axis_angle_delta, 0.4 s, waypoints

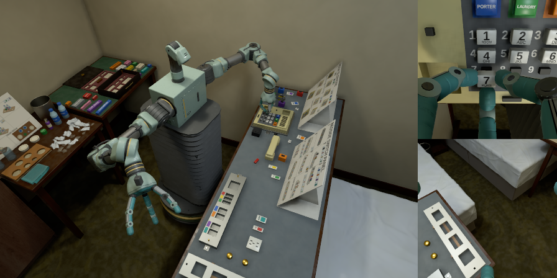R 484 -683 437, 76 -43 -49, -64 -63 -44, 142, tips 0 -82 147, 71 41 147, -71 41 147. L 387 379 63, 0 0 -100, 64 -77 0, 14, tips 0 17 146, 16 -9 147, -7 -4 143. Base. Camera 876 -893 1182, -42 56 -71, 83 56 -6

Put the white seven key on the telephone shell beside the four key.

right position: 0.0 0.0 0.0; thumb: 0.0 0.0 0.0; middle: 0.0 0.0 0.0
left position: 0.0 0.0 -1.0; rotation: 0.03 0.04 1.00 0.5; gripper: 0.0; thumb: 0.0 -0.8 -0.3; index: -0.7 1.0 -0.5; middle: 0.0 0.1 -0.1
base: 0.0 0.0 0.0
